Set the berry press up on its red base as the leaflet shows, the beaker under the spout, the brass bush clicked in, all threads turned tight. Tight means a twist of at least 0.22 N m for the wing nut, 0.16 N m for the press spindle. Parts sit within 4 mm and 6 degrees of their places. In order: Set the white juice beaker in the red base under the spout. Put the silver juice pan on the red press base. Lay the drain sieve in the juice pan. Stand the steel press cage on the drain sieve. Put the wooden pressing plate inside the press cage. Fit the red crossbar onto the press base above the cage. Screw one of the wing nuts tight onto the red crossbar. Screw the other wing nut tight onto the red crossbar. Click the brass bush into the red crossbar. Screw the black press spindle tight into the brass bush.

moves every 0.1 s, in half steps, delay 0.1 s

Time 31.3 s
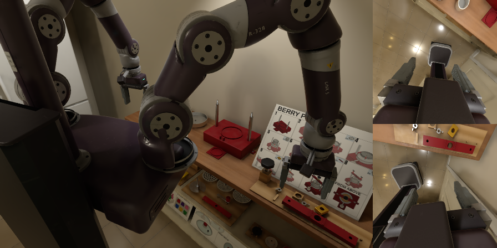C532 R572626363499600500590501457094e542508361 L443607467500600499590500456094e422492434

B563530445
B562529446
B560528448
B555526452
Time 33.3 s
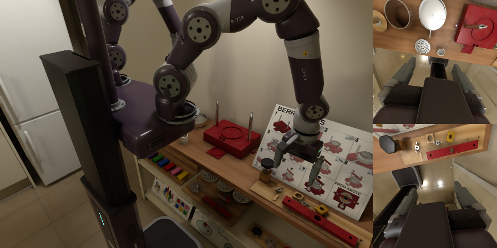C532 R573627378499600500570501429094e543508387 L486607519499600499570500429094e455492495

L496552480500506500500
L496570472500510498493
L493590464500514498500
L493604458502516498497
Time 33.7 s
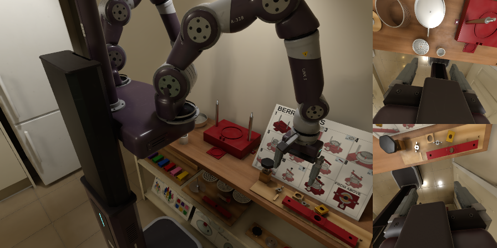C532 R573627378499600500570501429094e543508387 L486617515499600499567500426083e460497497

L493610456502516498500
L493610456500514498500
L495610458500510498500
L495608464
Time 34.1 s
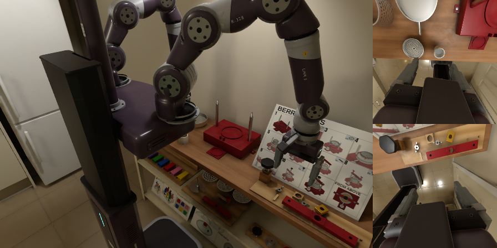C532 R573627378499600500570501429094e543508387 L485641506499600500559501419080e474514500

L494598472
L494582480
L498558490
L498538496
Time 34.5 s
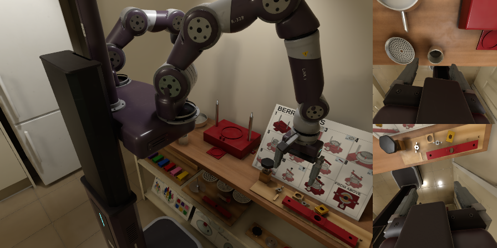C532 R573627378499600500570501429094e543508387 L484662500499600500557501418080e483534499

L498518498
Le444510475
Le442504475
Le442504477
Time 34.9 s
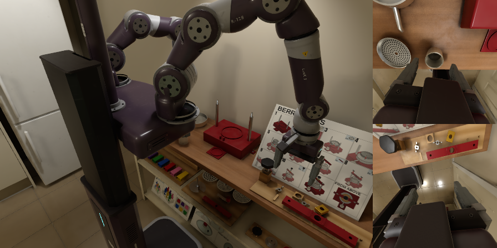C532 R572626378499600500570501429094e543508387 L484667499499600500557501418080e485540499

Le442504477
Le442504477
L496498502
Le442502477
Le442502475
Le442504475
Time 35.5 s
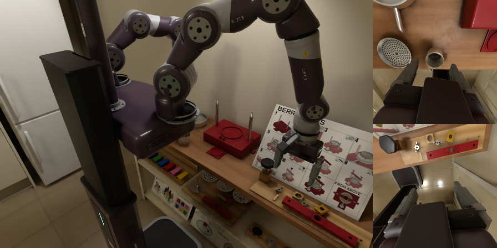C532 R573627378499600500570501429094e543508387 L484667499500600500557500418080e484539499

Le442504475
Le442504475
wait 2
L498512502
L498528502
L498536502
L498536502
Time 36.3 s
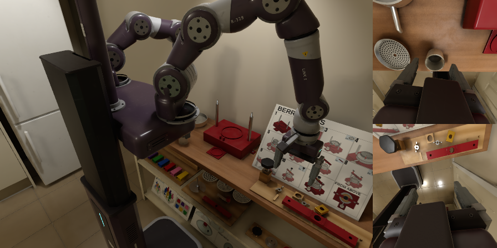C532 R572626378499600500570501429094e543508387 L484671500499600500557500418080e485543500

L498532502
L498528500
L498516500
hold
